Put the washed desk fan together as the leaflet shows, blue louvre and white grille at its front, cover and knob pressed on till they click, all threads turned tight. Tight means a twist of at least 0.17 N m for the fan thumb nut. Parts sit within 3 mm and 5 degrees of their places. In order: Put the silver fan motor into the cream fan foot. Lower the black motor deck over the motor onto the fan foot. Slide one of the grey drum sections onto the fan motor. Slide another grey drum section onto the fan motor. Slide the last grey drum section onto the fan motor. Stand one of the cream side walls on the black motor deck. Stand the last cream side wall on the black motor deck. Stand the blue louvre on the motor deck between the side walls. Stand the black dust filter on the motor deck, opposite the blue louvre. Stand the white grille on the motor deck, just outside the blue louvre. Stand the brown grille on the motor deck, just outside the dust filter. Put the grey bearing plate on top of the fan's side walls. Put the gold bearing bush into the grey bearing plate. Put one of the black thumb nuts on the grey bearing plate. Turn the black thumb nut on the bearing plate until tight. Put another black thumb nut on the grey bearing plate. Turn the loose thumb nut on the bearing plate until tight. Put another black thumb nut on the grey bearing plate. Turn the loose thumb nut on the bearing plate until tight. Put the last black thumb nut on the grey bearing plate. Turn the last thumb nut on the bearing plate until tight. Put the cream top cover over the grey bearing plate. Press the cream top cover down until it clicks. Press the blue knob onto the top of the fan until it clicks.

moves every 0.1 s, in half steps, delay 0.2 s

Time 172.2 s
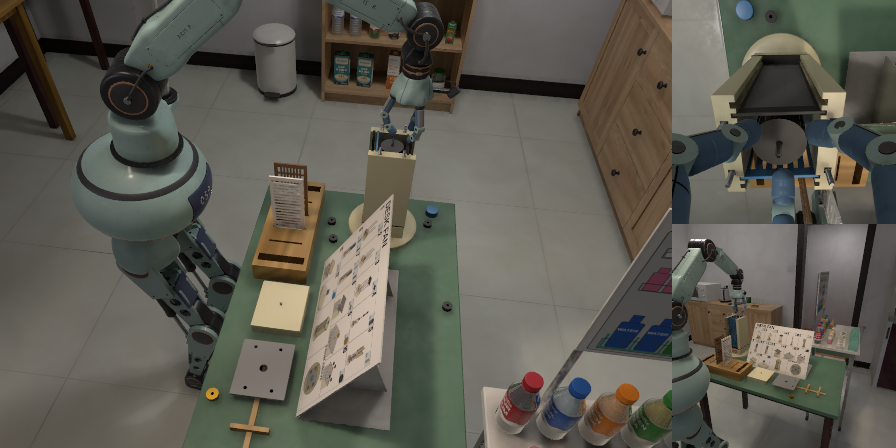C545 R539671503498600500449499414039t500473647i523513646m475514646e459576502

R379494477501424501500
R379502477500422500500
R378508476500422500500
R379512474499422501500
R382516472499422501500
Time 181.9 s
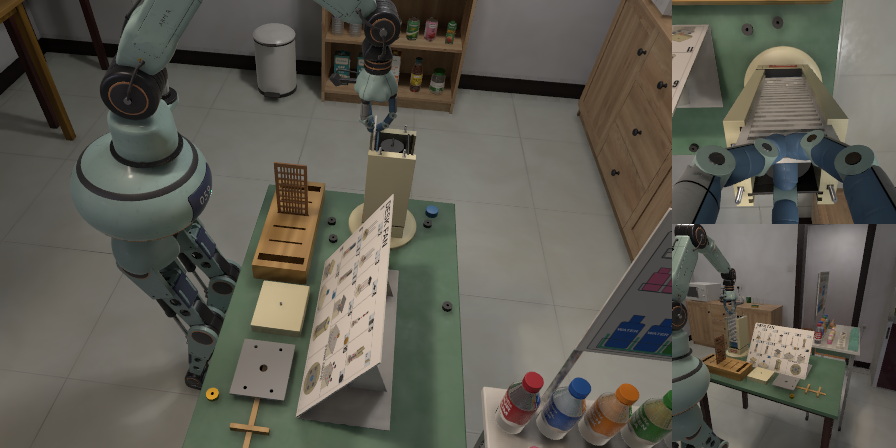C545 R525676507501600501561499580000t500496646i505504646m490507646e450569503

R500516500
R500508500
hold
hold
Rt500522485i474484478m526484479
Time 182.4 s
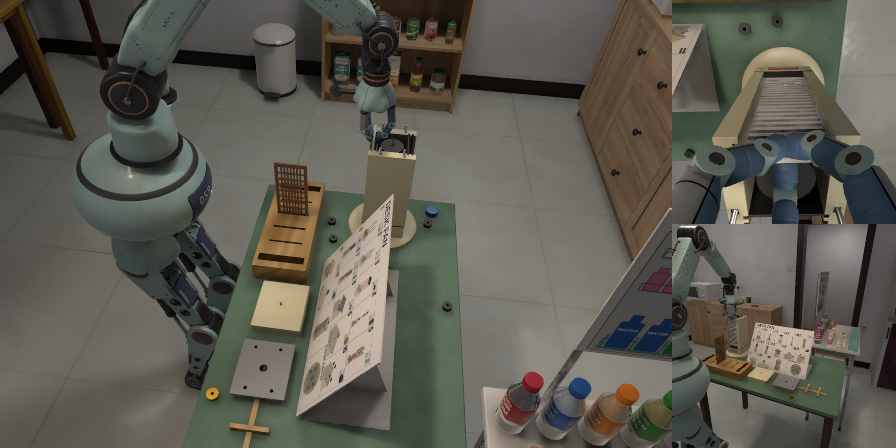C545 R525680507501600501561499580000t500496646i505504646m490507646e451570503

Rt500508496i490494494m510494495
Rt500499500i501500500m499500500
Rt500497500i503501500m498501500
Rt500495499i504503499m496502499
Rt500486499i509505500m490505499
Rt500484499i509505500m490505500
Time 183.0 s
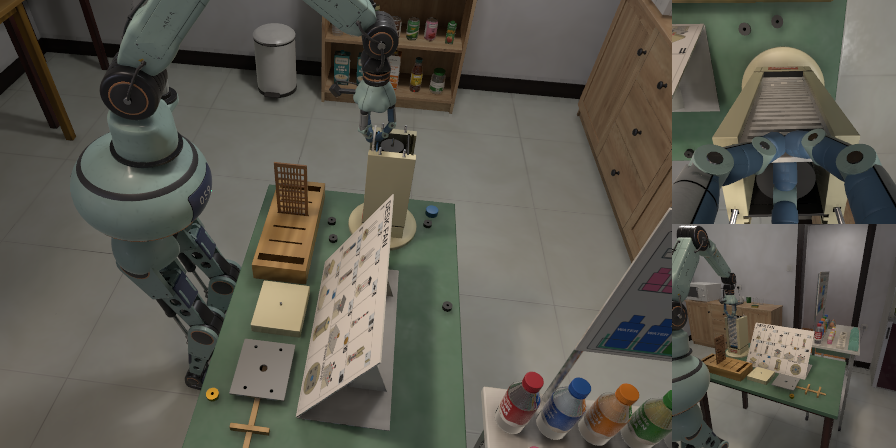C545 R525680507501600501561499580005t500493647i508505646m487508646e451570503

Rt500489500i507504501m495502501
Rt500497501m502499501
Rt500502501
hold
hold
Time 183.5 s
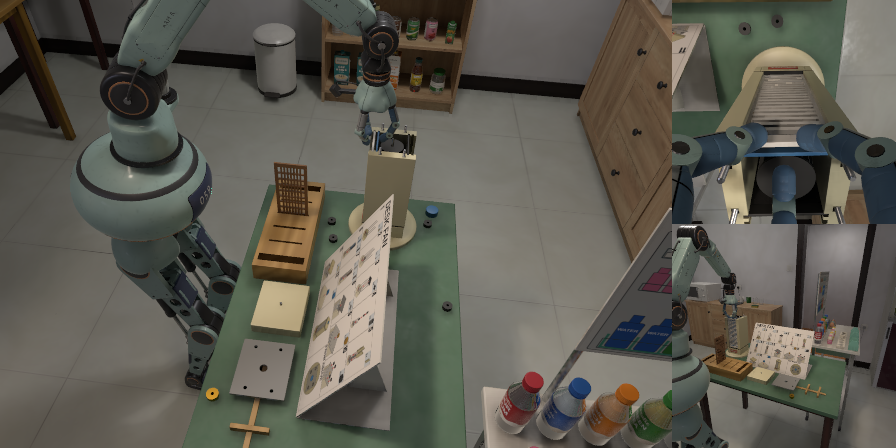C545 R525680507501600501561499580027t500478646i517510646m480512647e451570503

hold
R499468499500502500500t500494500i506503500m495503500
R493438498500510500500t500493500m494503500
R472434499500538500500i506503500
R448448497501566501500
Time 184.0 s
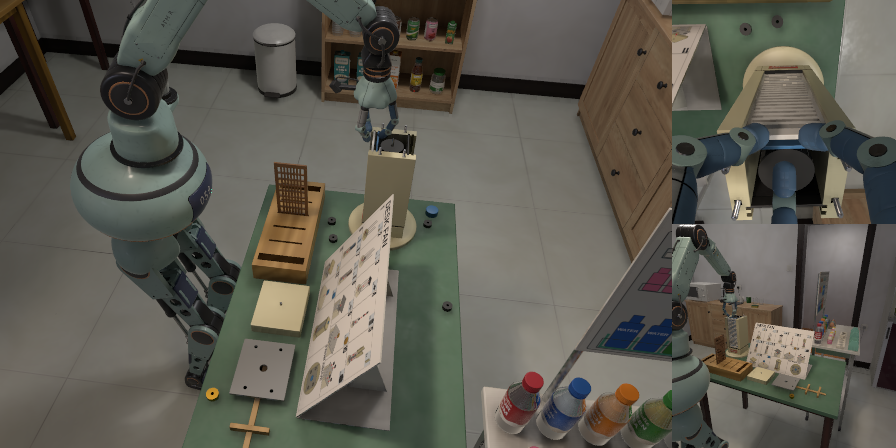C545 R525675507501600501562499579029t500477647i519511646m481511647e450569503

R424464495501580501500
R408480493500582503500
R393498492500582503500
R384514491501582501500
R388528490501582501500
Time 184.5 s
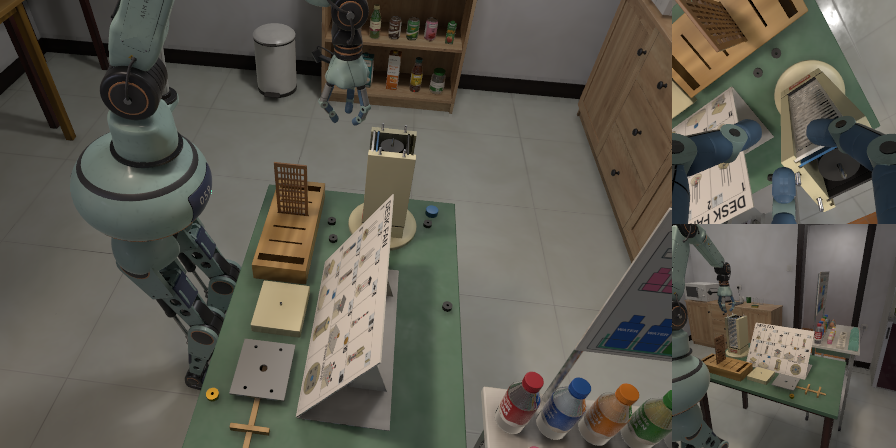C545 R503665506501600500598499517038t500473646i524513647m477513647e428557502

R400542490500582503500
R422560491500580503500
R442572491501572501500
R468578495501546501500
R489572500
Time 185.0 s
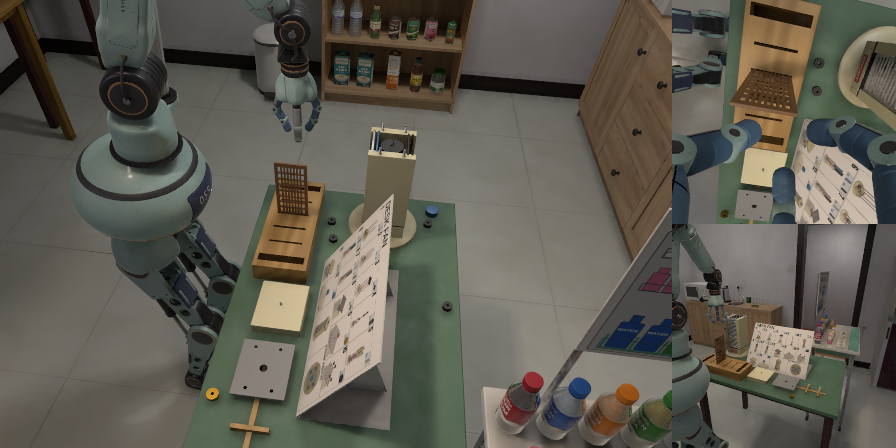C545 R480676503501600500587499451038t500473646i524513647m477513647e416553501

R500544500
R500514500500500500500
hold
hold
R497512497
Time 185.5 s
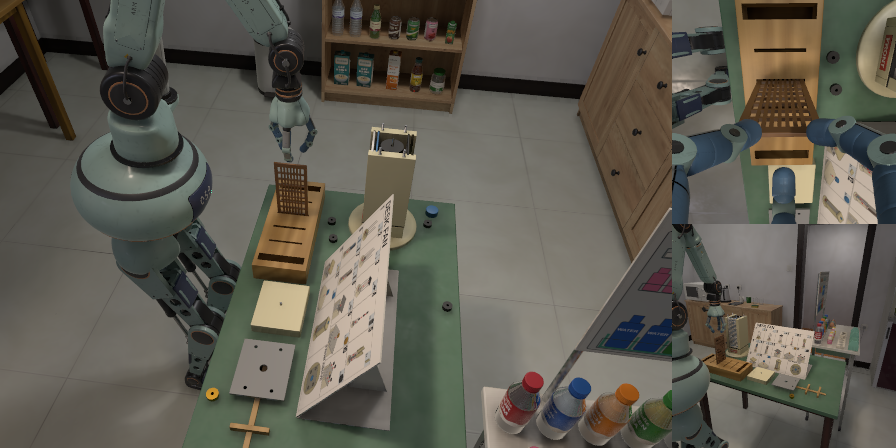C545 R477688503500600500579500439038t500473646i524513647m477513647e425556501

R496526493
R497536494
R497540497
R497532500
R499518499
